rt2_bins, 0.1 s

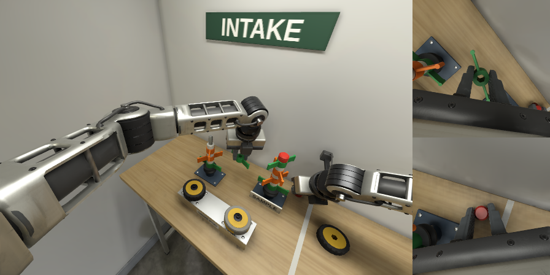R 525 -174 869, 48 9 -87, 17 -99 -1, 25. L 558 37 934, 22 6 -97, 27 -96 0, 27. Base. Camera 122 26 1337, 76 24 -60, 30 -95 0

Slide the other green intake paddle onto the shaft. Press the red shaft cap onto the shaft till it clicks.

0 128 128 128 128 128 128 254 126 129 136 128 129 114 255 128 128 128
